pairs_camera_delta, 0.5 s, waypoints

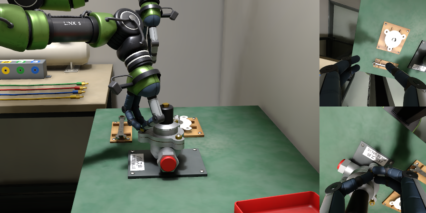R -37 54 991, 0 95 32, -66 -24 71, 0, tips 0 -7 128, 12 8 131, -12 9 131. L -27 -153 1263, 0 95 32, 24 31 -92, 58, tips 0 38 145, 12 -37 146, -12 -37 146. Base. Camera 457, 0 -95 -32

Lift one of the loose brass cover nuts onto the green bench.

R: position x=+0 y=-1 z=-1 thumb thumb_x=+0 thumb_y=+5 thumb_z=-3 index index_x=+0 index_y=-5 index_z=-3 middle middle_x=+0 middle_y=-6 middle_z=-3 | L: position x=+0 y=+0 z=+0 grip=+1 thumb thumb_x=+0 thumb_y=+0 thumb_z=+0 index index_x=+0 index_y=+0 index_z=+0 middle middle_x=+0 middle_y=+0 middle_z=+0 | base forward=+0 left=+0 turn_left=+0.0
